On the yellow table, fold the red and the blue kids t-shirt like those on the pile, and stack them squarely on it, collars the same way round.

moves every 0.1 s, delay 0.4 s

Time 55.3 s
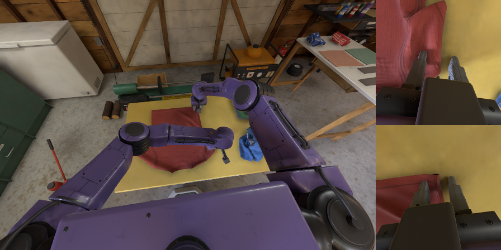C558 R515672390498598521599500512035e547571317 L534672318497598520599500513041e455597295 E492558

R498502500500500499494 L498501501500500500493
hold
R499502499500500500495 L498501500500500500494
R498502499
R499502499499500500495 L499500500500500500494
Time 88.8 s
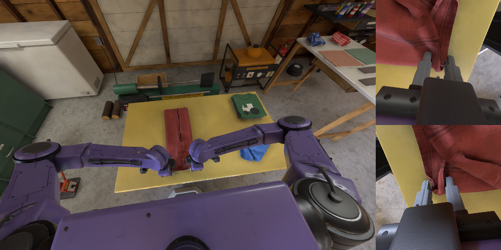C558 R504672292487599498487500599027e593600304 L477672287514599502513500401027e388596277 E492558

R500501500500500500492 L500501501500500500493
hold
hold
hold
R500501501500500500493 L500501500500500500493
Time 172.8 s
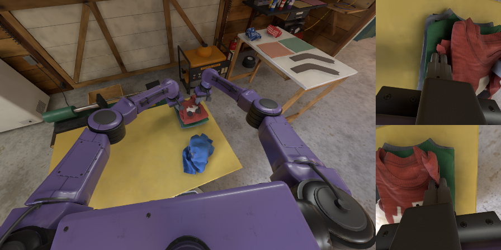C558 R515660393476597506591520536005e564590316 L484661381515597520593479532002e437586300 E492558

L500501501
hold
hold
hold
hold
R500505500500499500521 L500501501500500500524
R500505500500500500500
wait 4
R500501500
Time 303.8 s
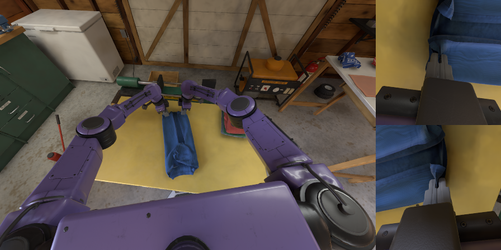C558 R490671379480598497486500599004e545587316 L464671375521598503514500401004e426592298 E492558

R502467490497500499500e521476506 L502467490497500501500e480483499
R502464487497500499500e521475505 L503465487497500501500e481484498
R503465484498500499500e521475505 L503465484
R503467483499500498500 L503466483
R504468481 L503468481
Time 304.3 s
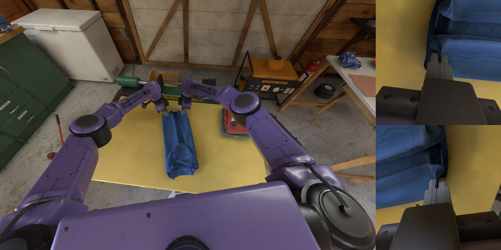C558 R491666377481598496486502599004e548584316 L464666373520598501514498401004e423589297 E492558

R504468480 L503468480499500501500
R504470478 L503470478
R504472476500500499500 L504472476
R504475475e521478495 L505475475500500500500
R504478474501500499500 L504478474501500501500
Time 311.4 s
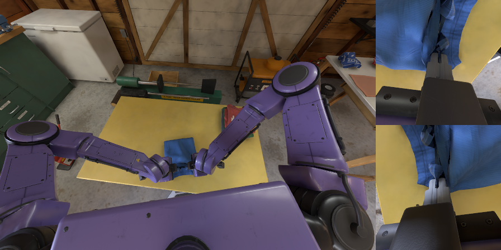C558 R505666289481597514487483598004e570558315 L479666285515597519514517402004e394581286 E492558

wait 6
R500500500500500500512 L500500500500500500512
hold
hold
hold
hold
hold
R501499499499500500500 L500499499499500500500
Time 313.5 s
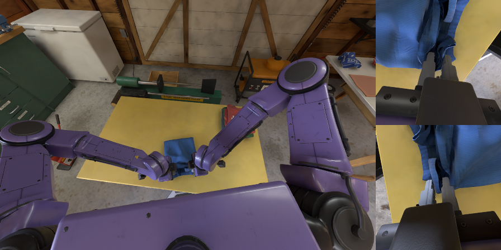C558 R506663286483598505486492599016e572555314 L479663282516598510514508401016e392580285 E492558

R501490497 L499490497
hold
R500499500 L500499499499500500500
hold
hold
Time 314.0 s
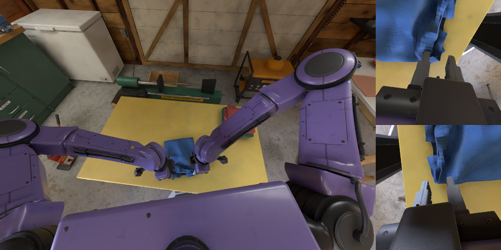C558 R507656283485598489486509599030e576548311 L479656279519598494514492401030e389574283 E492558

hold
hold
R502504502506500499520 L496504501506500502520
R504507503512500499536e490496502 L493508502512500504536e502503501
R504511504516500499500e478497504 L492511502516500505500e505506504
R502512503516500500500 L494513502515500505500
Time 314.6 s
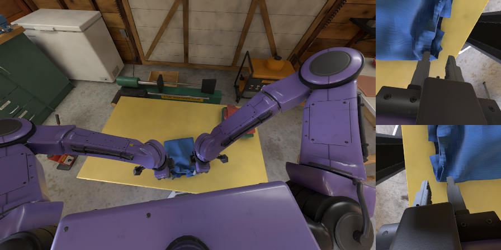C558 R507655283485598487487511599030e577548311 L479655279519598492514489402030e389574283 E492558

R501516502512500500500 L497516502511500503500
R500520501507500501500 L499520501507500501500
R500521501 L500520501504500500500
R500519501502500501500 L500519500
R501515500 L500515500501500501500
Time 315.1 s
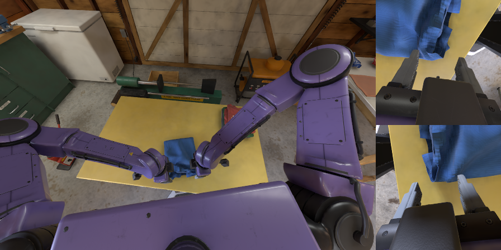C558 R509658285486599504486494599066e571547312 L476658280514599508514506401066e390575284 E492558

R501512499 L500513499
R500509500 L500509500501500500500
R500506500 L500507500
R500503500
hold
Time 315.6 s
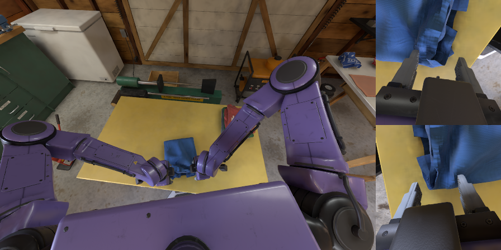C558 R509667285485598511487487598066e566555315 L476667280512598515514513402066e393581285 E492558

hold
hold
hold
hold
hold
hold
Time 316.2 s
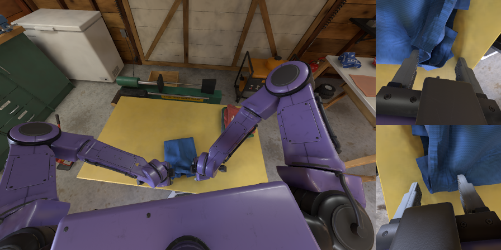C558 R509670285485598511487487598066e566558316 L476670280512598516514514402066e394582286 E492558

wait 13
R500501501500500500493 L500500501500500500494
R500501501500500500487 L500500502500500500487
R500501502 L500501502
R500500502500500500492 L500501502500500500493
R500500502 L500501502e498503498
R500500502500500500494 L499501502499500500493
R499501502 L499501502
R499501502500500499493 L500501502500500500493
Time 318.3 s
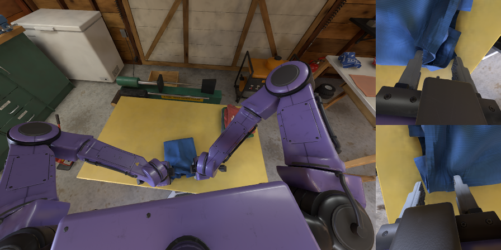C558 R509670285485598511487487598045e566558316 L476670281512598516514514402046e394582286 E492558

R499501502 L500501502
R500500502500500500493 L500501502500500500493
R500501502 L500501502
R500501502500500500494 L500501502500500500493
R500501503 L500501503
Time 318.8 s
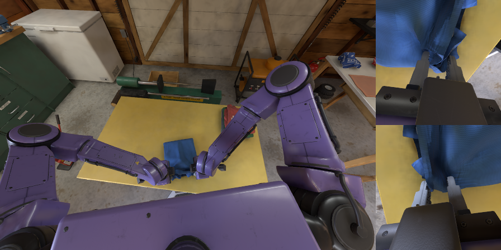C558 R509670286485598511487487598032e565558316 L476671282512598515514514402032e393583285 E492558

R499501503500500500493 L499502503500500500493
L499502503
R500501502500500500494 L499502503500500500493
R500501503500500500494 L500502504500500500493
R500501503
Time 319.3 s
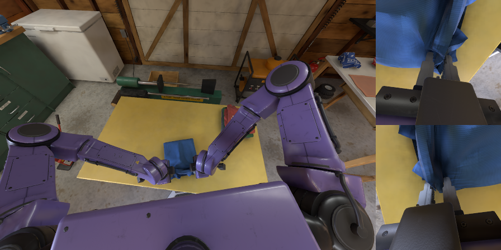C558 R509671287485598511487487598013e565558316 L476670283512598516514514402013e393583285 E492558

R499501503 L499504504
R499501503
hold
hold
R500501502
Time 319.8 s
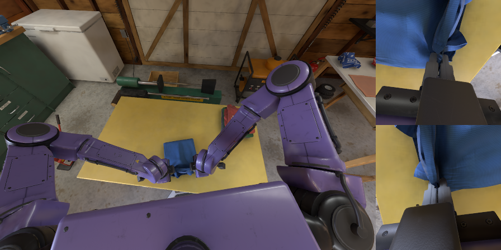C558 R508671288485598511487487598006e566558316 L476670283512598516514514402007e393582286 E492558

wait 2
R499492504 L499494505499500500500
R499483506499500500500 L499485508
R499476508498500500500 L499478510498500500500
R499475508e510474490 L499475509498500500500e494483497
R499475509498500499500e510475489 L499474508498500500500
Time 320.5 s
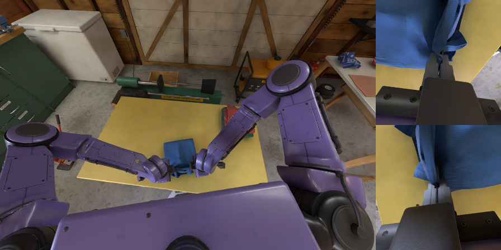C558 R508671289485598511487487598006e566557316 L475670284512598515514514402007e392582285 E492558

R498475510498500499500 L499475509498500500500
R498476511497500500500 L498476511498500500500
R498477512497500500500 L498476512497500499500
R498478513 L498477513
R498478515498500499500 L498478515497500500500
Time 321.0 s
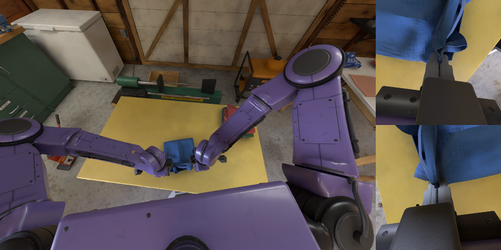C558 R508660292486599509487489599006e569547312 L475660288513598513514511402006e390575284 E492558

R497479516497500499500 L498480516497500500500
R497481517 L498481517e497492496
R498488512498500500500 L499487512
L499494506499499500500
hold
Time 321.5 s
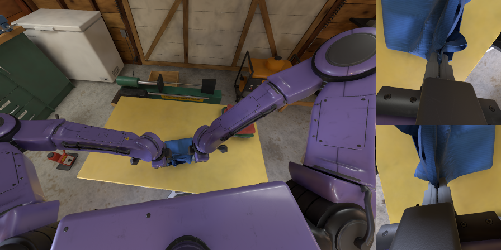C558 R507649298486599505487493599006e574538307 L474649293513599509514507401006e388567282 E492558

hold
hold
hold
L500501499
R500501501 L500502499
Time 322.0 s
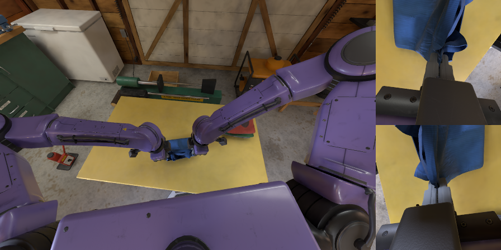C558 R506645302486599503487495599006e578536305 L473645297513599507514505401006e387565280 E492558

hold
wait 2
R499493508499500500500 L499492508499500500500
R498485516 L498485517
R497480523498500500500 L497480523498500500500
R497479524e511502497 L497479524498500499500
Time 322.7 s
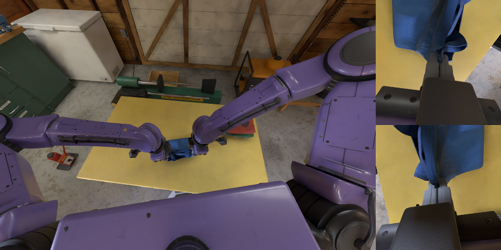C558 R506645302486599503487495599006e578536305 L473645297513599507514505401006e387565281 E492558

R497479523498500500500e510503498 L496479524498500499500
R497479523498500499500e507502499 L496478523498500500500
R496479523 L496479523
R496479524499500500500 L497479523499500500500
R496479524499500500500 L497478524e503495501
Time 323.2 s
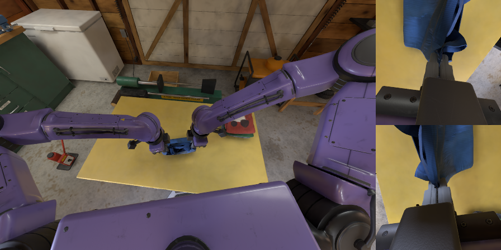C558 R505639309486599501487497599006e581536304 L472639304514599505514503401006e387562280 E492558

R497478523 L497477523499500500500
R497477520499500500500 L497477521
R497476518 L498476518
R498475516 L498475516
R498473515 L498473514
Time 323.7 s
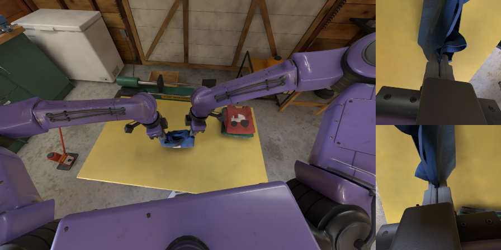C558 R504630320487599499487500599006e584537303 L471630315514599503514501401006e388558280 E492558

R498472513 L498472513e503492500
R498471513e499495497 L498471512
R498470511e499495497 L498471511
R498470510e498494496 L499469510
R499469508e498492495 L499468509
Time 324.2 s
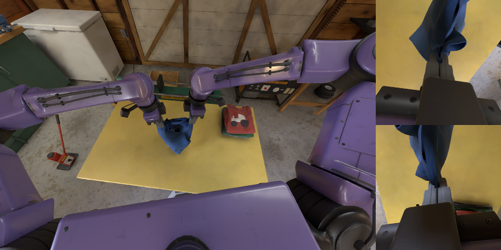C558 R503618328487599498486501599006e583535301 L470618323514599502514500401006e390554280 E492558

R499469507e497492495 L499469507
R499479504 L499479504
R499490502 L500490501
hold
hold
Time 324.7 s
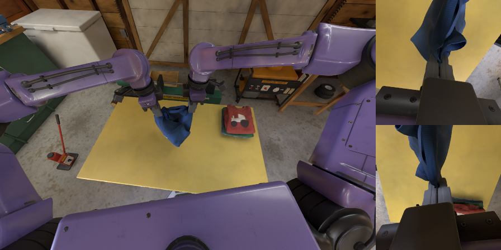C558 R502605333487599498487501599006e583532299 L469605328514599502514500401006e392549280 E492558

hold
hold
hold
hold
hold
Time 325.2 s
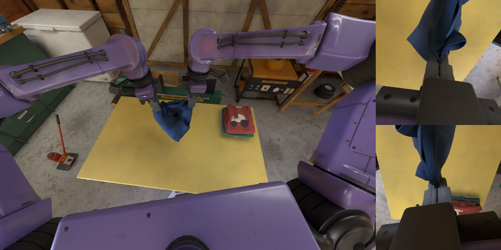C558 R502599334487599498487501599006e583530298 L469599329514599502514500401006e393547279 E492558

hold
L500500500
hold
hold
hold
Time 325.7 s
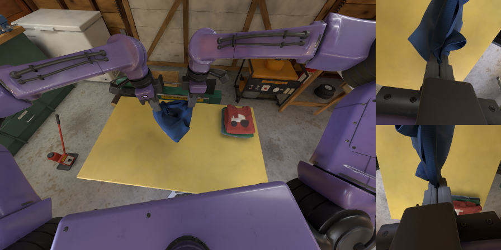C558 R502599334487599498487500599006e583530299 L469599329514599502514500401006e393547279 E492558

hold
hold
hold
hold
hold
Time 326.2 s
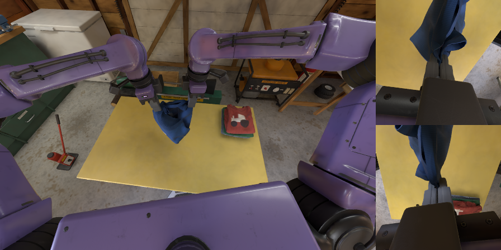C558 R502599334487599498487500599006e583530299 L469599329514599502514500401006e393547279 E492558

hold
hold
hold
R501507492 L501507492499500499500
R502515484499500500500 L502515485
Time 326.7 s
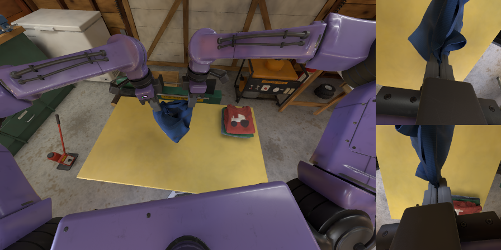C558 R502599334487599498487500599006e583530299 L469599329514599502514500401006e393547279 E492558

R503520479498500499500 L503521479498500500500
R503521479 L503521479498500500500
R504522480498500500500 L503521479
R503522480 L503522480498500500500
R503522480498500500500 L503523481
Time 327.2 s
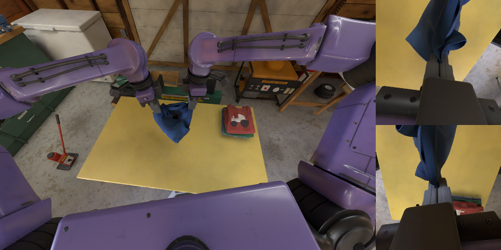C558 R502603331487599497487501599006e584530298 L469603326514599501514499401006e391548278 E492558

R503523480e503506503 L503523481e494511499
R503525480 L502524480499500499500
R503526480 L503525480
R503526480 L503526480
R503526481 L503526481
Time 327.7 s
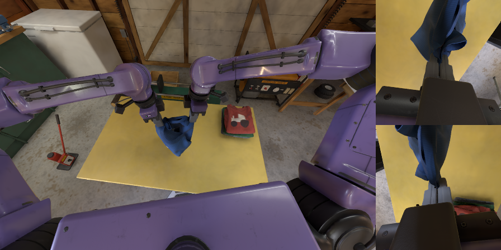C558 R503613322487599495487504599006e585532299 L471613317514599499514497401006e389551278 E492558

R503524484 L502525484
R502522489 L501523489e500511503
R500519498501500500500 L500519498e501511504
R499516508 L499516508501500501500e501510505
R497514520502500500500e496512510 L497514520502500501500
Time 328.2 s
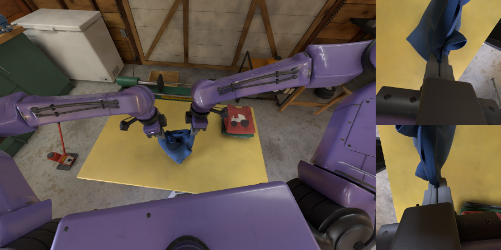C558 R505625313488599494487504599006e585534300 L472625308515599498514496401006e387556278 E492558

R497512528e495514511 L496512529503500500500
R496511532502500501500 L495510533502500500500
R496509532 L495509532
R496508530 L496508530501500500500
R496507529501500500500 L496507528
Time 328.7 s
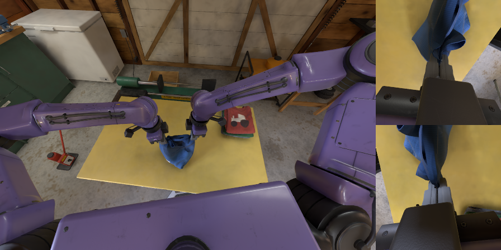C558 R505632314488599495487503599006e583537303 L472632309514599499514497401006e388560280 E492558

R496506529 L496506528
R496506529 L496505528e508509508
R496505529 L496505529
R496505529e492514508 L496505529
R496504529 L496504530
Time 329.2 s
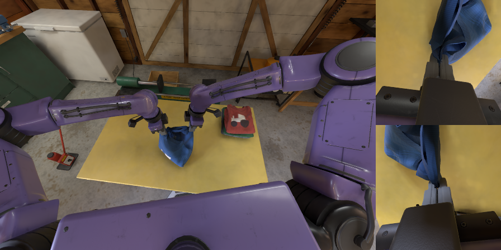C558 R502637330487599497486501599006e579543308 L469637325514599501514499401006e391563284 E492558

R496502527 L496502528
R498501519 L498501519
hold
hold
L500499499
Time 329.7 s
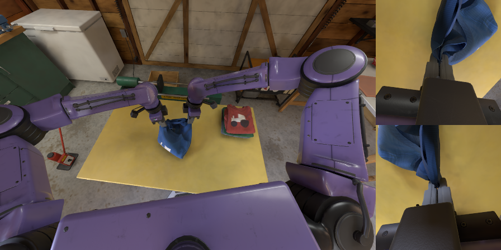C558 R501639342487599497486501599006e576547311 L468639337514599501514499401006e395566287 E492558

hold
hold
hold
hold
hold
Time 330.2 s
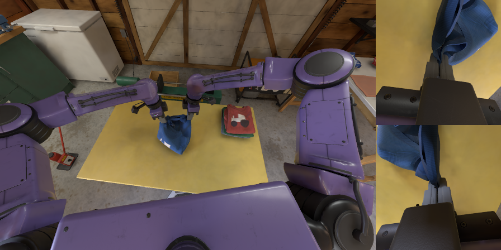C558 R500639347487599498486501599006e574549312 L467639342514599501514499401006e397566288 E492558

R498501510 L498501511501500500500
R497502521501500500500 L497502522
R496505529 L496504529502500500500e511508508
R496507530502500500500 L496506530e512509508
R496507529 L496508528502500501500e513509508
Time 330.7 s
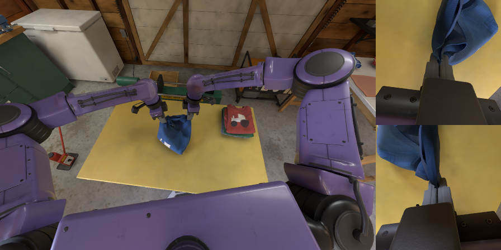C558 R500639347487599498487500599006e574549312 L467639342514599502514500401006e397566288 E492558

R496507527502500501500 L496508527e514509508
R496508527503500501500 L497508526502500500500e514510508
R496511527 L496509527503500500500e514510508
R496514526503500500500 L496513526e514511508
R497514525 L496515526503500501500
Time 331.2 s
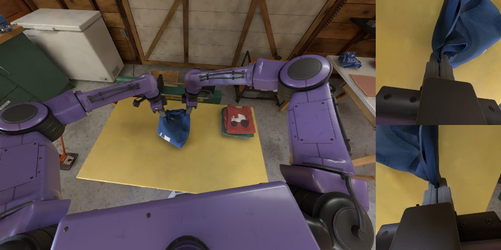C558 R499641359487599499487499599006e569553314 L465642354514599504514502401006e401569291 E492558

R497516524503500500500 L496517524503500500500
R497517524503500501500 L497517524503500500500
R497519523503500501500 L497519523503500500500
R497520522503500501500 L497519522503500501500
R497520521503500500500 L497520521503500501500
